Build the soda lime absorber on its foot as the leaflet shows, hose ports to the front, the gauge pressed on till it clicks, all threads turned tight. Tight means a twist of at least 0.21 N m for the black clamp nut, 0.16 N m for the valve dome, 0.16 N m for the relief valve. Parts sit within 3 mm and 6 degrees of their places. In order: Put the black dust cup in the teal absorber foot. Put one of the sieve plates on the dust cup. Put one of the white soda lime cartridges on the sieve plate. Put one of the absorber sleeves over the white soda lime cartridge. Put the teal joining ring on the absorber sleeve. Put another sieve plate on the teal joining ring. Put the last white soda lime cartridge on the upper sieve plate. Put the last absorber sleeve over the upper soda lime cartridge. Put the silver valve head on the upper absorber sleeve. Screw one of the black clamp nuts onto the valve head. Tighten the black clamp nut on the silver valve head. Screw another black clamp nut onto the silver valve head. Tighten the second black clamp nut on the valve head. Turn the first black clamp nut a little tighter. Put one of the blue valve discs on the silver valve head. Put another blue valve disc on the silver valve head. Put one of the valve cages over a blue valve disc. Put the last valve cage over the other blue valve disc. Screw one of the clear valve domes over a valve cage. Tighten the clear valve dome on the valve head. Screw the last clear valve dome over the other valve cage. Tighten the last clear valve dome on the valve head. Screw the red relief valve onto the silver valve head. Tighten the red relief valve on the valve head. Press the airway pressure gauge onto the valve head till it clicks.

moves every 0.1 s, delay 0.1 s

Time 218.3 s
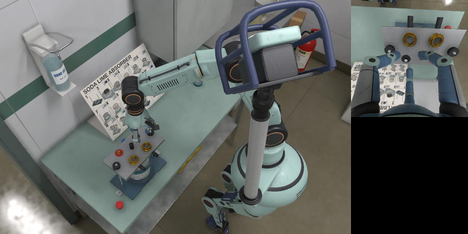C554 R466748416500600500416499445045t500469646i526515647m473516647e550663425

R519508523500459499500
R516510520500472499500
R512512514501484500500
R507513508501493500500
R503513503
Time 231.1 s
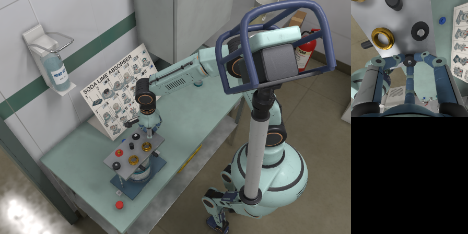C554 R474762426501600500499500600022t500481646i518509646m485511646e551662428

R499499500500506500500
R500499500500506500500
R500499500500506500500
R499499500500506500500
R500499500500506500500t501531480i459484467m533472467
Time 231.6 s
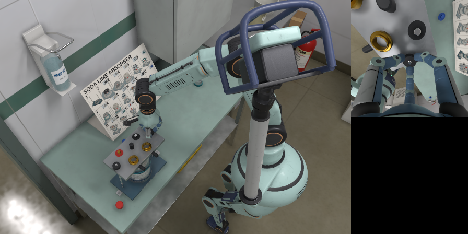C554 R474762426501600500509500600022t500481646i518509646m485511646e551662428

R500499500500506500500
R500499500500506500500
R500499500500506500500
R500499500500506500500
R500499500500506500500
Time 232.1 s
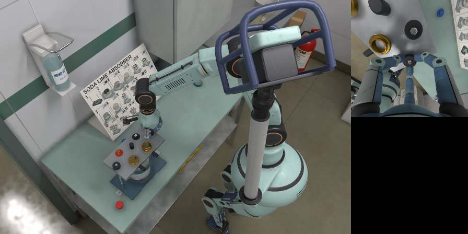C554 R474762426501600500518500598022t500481646i517509646m484510646e551662428

R500499500500506500500
R500499500500506500500
R500499500500507500500
R500499500500507500500
R500499500500506500500
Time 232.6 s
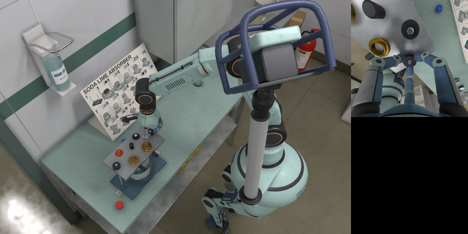C554 R474762426501600500529500596022t500481646i517509646m484510646e551662428

R500500500500499500500
hold
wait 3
Rt501523487i470486480m527479478
Rt500507497i490496496m508493496
Rt500499500i501501500m499500500
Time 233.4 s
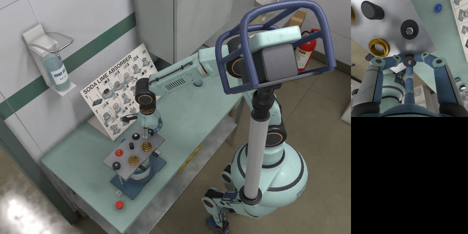C554 R474762426501600500528500596022t500481646i517510646m484510646e551662428

Rt500497500i502502500m497501500
Rt500495500i504503500m495502500
Rt500491500i507505500m491504500
hold
Rt500496500i504502500m496503500
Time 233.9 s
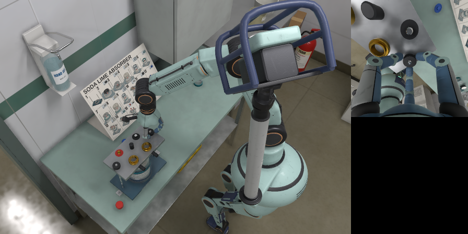C554 R474762426501600500529500596039t500472646i524514646m477513647e551662428

R500498500m499501500
R500489500
R500481500t500506500i495497500m504497500
R502479502t500509500i492495500
R504483504t500504500i496498500m504497500
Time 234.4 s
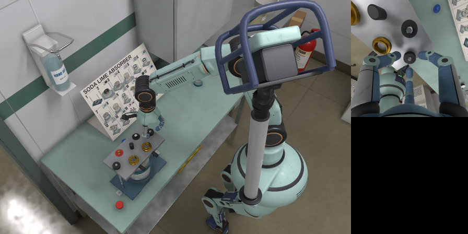C554 R474756426500600500529500596038t500473646i524514646m476514647e554661428

R508489509t500504500i496498500m504498500
R514495515t500499500i499500500m501500500
R521502522500501500500t500509497i488493495m512494495
R527508528t500501500i499499499m502499499
R532514533500502500500t500511496i486492493m514491493
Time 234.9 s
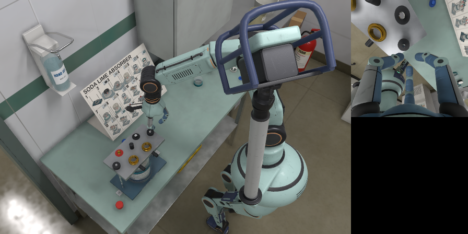C554 R482754434500600499529500596020t500481645i515508644m484509644e562658430

R535517537t500498501i502501501m498501501
R536518538501502499500t500507497i490495496m510494496
R536518538501502499500t500494503i508505504m493504504
R536517539501502500500
R537516539501502500500m492505504
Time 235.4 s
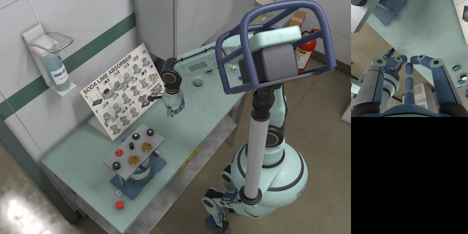C554 R501763454500600499533501595014t500483645i512507644m488507644e572655431

R538515539501503499500i504502502
R537515539501503499500
R537515539501503500500
R537515539501503500500
R537515539501503499500
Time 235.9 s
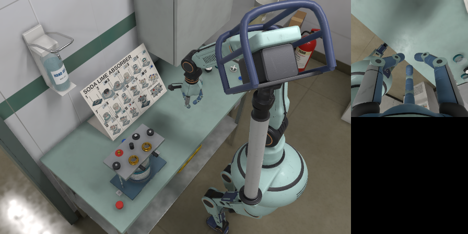C554 R522771475499600499538501593025t500479647i518511647m482510647e574655434

R537516539501502499500
R536517539501502499500
R536517539501503499500
R536517538501503499500
R536517539501502500500
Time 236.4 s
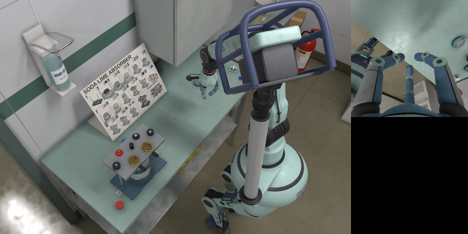C554 R542780496500600499542501591025t500479647i518511647m482510647e572658444

R536517539501502500500
R537518539501503499500
R537518539501503499500
R536517539501502499500
R536517539501502499500
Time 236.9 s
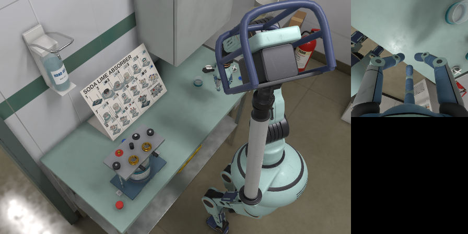C554 R562790517499600499547501588025t500479647i518511647m482510647e573665461

R537517539501502499500
R537516540501502500500
R537516540501502500500
R536516538
R534516537500501499500
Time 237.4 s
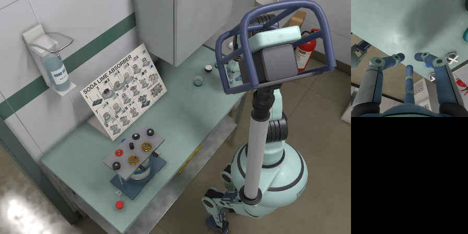C554 R583798538499600500550501587025t500479647i518511647m482510647e581676480

R529515532
R524516525
R515515517
R509513510
R504508504
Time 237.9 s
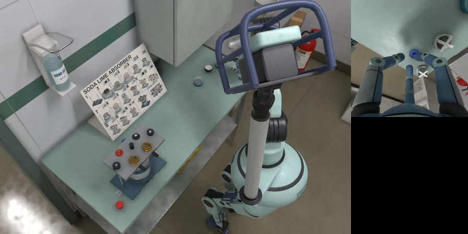C554 R596807552500600499551501586025t500479647i518511647m482510647e587686490

R501502501501500500500
R500500500
hold
Rt500501500i499499500m501499500
R499502502t500509497i489493495m511494495
R497503504t500502499i498499499m502499499
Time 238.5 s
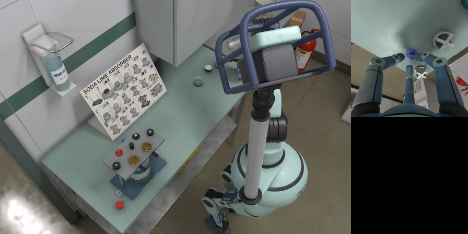C554 R596808553500600500551500586024t500480646i517510647m483510647e587686491

R497503504500499499500t500511495i487492493m513492493
R498504503t500501500i499500500m500500501
R499505501501500500500t500507497i490495495m509494495
R500505500t500494503i507504504m492504504
R500505500t500494503
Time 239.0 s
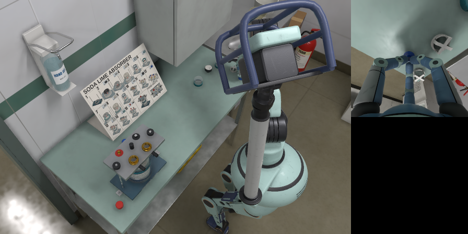C554 R595810554500600501550499587001t500489643i507504642m493503642e586688492

R500506500i508505504
R500505500
R500503500m499501501
R500502500
R500502500
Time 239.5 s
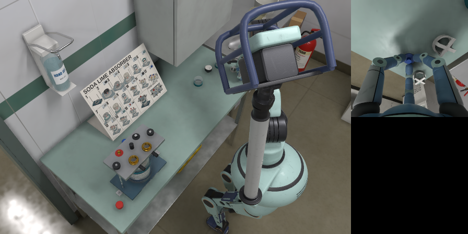C554 R595813554500600501550499587019t500483646i515509646m484508647e586689493

R500502500
R500503500
hold
R500500500t500499501
Rm500501500
hold
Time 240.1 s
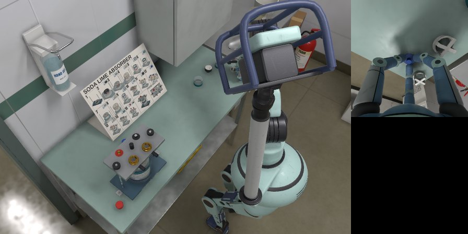C554 R596813554500600501550499587019t500483647i515509646m485509647e586689493

hold
Rt500499500
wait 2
R500500500
Rt500504500i497498500
hold
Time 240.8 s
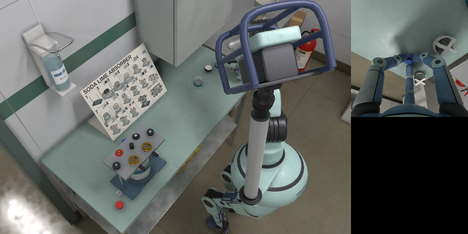C554 R596813554500600501550499587019t500483646i515509646m485509647e586689493

Rt500505500i496498500
Rt500505500i496498500
Rt500501499i498499499m502498499
Rt500504497i494496496m506496497
Rt500507495i489493493m511493494
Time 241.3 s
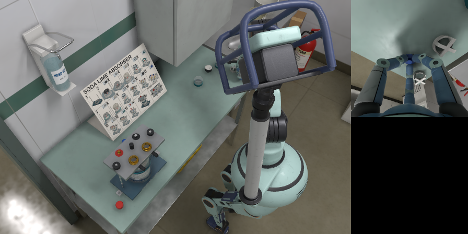C554 R595813554500600501550499587015t500486646i513508647m485509646e586689493

Rt500509496i488492493m513493494
hold
hold
R499492500m512493493
R498483499
R495480494t500506497i491495495m509495495
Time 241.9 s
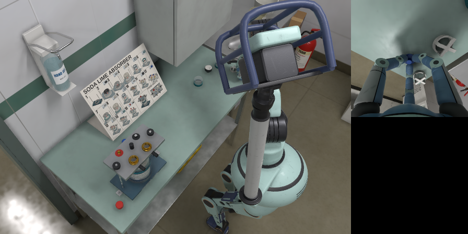C554 R595810554500600501550499587015t500486646i513508647m485509647e586687491

R490482488
R483483480
R477483473499499500500
R472484466499498500500
R468485462t500508497i490494495m510494495
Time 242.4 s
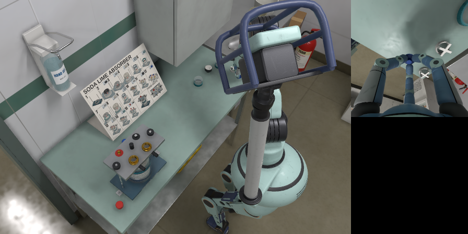C554 R587800544501600501549499587015t500486646i513508647m485509647e580676480

R467486461500498500500t500507497m509495495
R467487460t500508496i489494494m510494494
R466487460499498500500t500509495i488493493m512493493
R466486460499498501500
R467484461499498501500
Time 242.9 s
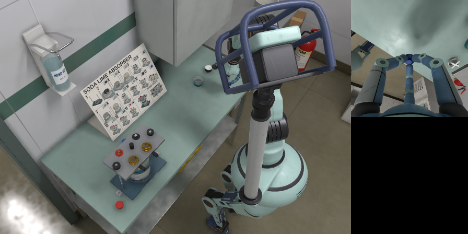C554 R568793522501600501546499589015t500486646i513508647m485509646e573665462

R467484461499497500500
R467484461499497500500
R467483462499498501500
R467483462499497501500
R467484461
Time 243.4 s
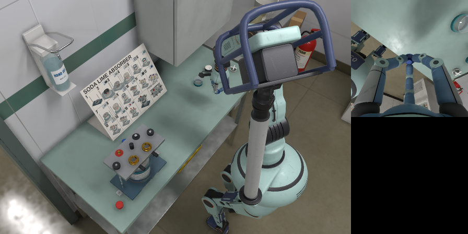C554 R550784501501600501542499591015t500486646i513508647m485509646e572658444

R467485461499498500500
R466485461498497500500
R466485461498497501500
R466485461499497501500
R465485460499497501500
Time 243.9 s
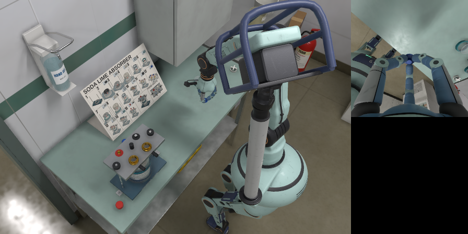C554 R532776479501600501537499593015t500486646i513508647m485509646e576655432

R466485460499498501500
R466485461499498501500
R466485461499497501500
R466484460498497500500
R466484460498498500500
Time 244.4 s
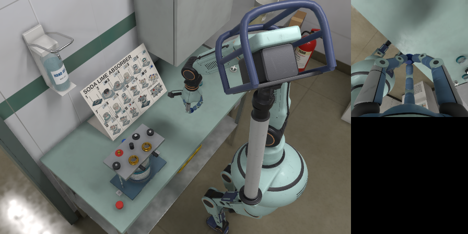C554 R514768458501600501532499595015t500486646i513508647m485509646e577654429

R465485460499498501500
R465485460499498501500
R465485460499498500500
R464486461499498500500
R464487462499498500500
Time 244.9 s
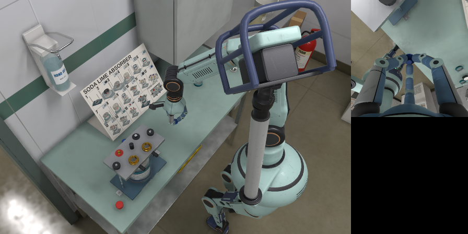C554 R496759436501600501528499596015t500486646i513508647m485509646e569656429

R463487461
R465489463499499501500
R468491466
R472494471
R476498477
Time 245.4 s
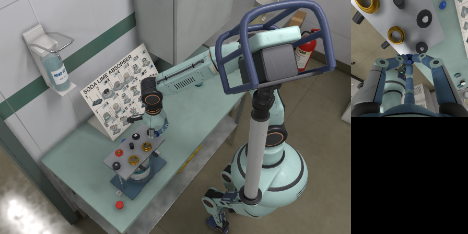C554 R477753416500600500527499596015t500486646i513508647m485509646e555660425

R483503483t500508496i489494494m510494494
R490506489t500507497i491495495m509495495
R495504495m509495496
hold
R500500500
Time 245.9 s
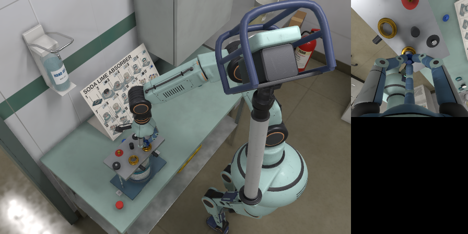C554 R470754410500600500527500596015t500486646i513508647m485509646e550662423

hold
hold
R500503500
R500505499
R500505499
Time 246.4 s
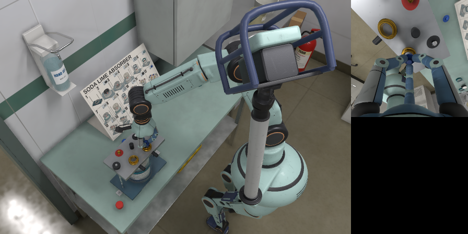C554 R470755410500600500527500596015t500486646i513508647m485509647e550662423

R500505499
R501506500
R500505500
R500503500
R500502500
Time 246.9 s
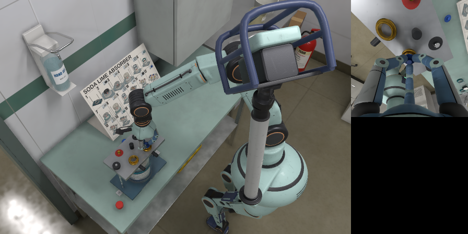C554 R470758409500600500527500596015t500486646i513508647m485509647e549663423

R500503500
R500503500
R500500500i490494495m510494495
Rt500508496i489494494m511494494
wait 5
Rt500505497i492495495m508495495
Rt500499499i499499498m502499498
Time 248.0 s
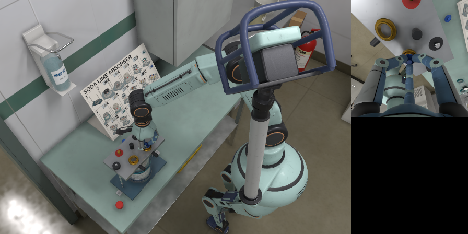C554 R470758409500600500527500596015t500486646i513508647m485509647e549663423

Rt500494500i504502500m497502500
Rt500493501i505503501m496502501
Rt500494501i505504501m496502501
Ri503502500
Rm499501500
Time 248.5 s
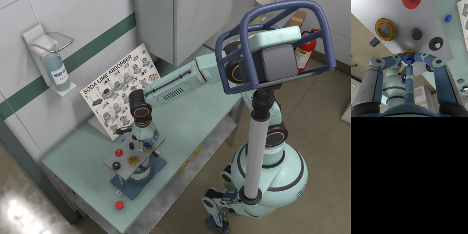C554 R470758409500600500527500596027t500479647i518511646m481511647e549663423

hold
hold
R500490500
R499481500t500501500m501499500
R498480502500499500500i499500500
R495483505500498500500
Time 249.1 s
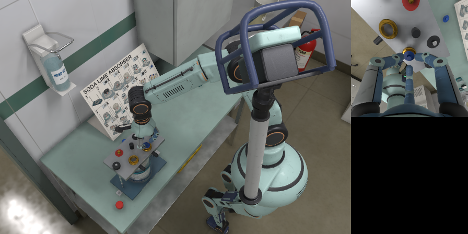C554 R470752410500600500526500597026t500479647i519511646m482510647e550662423

R490490510500496499500
R486497514500493500500
R480505521500490500500
R476511525500487500500
R474515528500484500500
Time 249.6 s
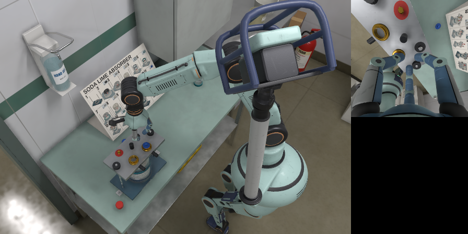C554 R461751419501600499511501599025t500479647i518511646m482510647e544666425

R473516529500482500500
R475518527500482501500
R477521524500482501500
R480525522501481501500
R481529522501481501500
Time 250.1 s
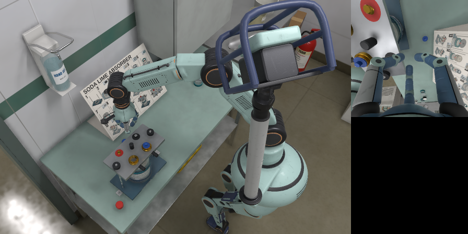C554 R448762433501600499476501597025t500479647i518511646m482510647e530676429

R483532520500482501500
R486536518500482500500
R489539516500481500500
R491542514500481501500
R494545512500483501500
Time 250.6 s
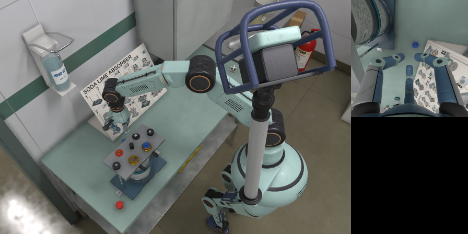C554 R440782443501600499443501582025t500479647i518511646m482510647e520688434

R496548512500484501500
R497545509501488501500
R498539507501493501500
R499530504
R500522502
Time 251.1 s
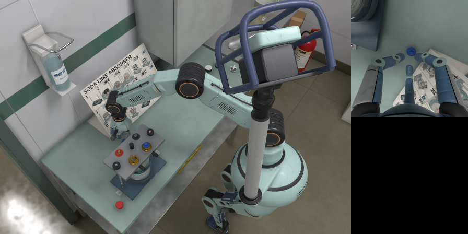C554 R439805447500600500429500570025t500479647i518511646m482510647e513699437

R500512501500500500500
R500503500
hold
hold
Rt500503500i498498500m503499500
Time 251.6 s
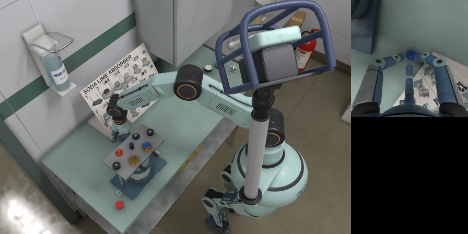C554 R439808448500600500429500570025t500479647i518511646m482510647e512701437

R498501500t500504499i497498499m505498498
R496502499t500502500i498498500m502499500
R496504499t500503498i496498498m504498498
R498505500t500499500i501501500m499501500
R499505500t500499501i500500501m499500501
